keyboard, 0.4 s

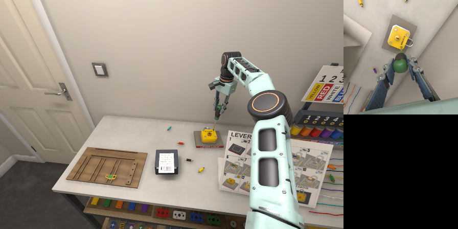R 265 527 694, 2 100 4, -63 -2 78, 31. Base. Camera 773, 0 63 77, 100 0 0

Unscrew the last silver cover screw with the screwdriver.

> a1 r13 q7 x31
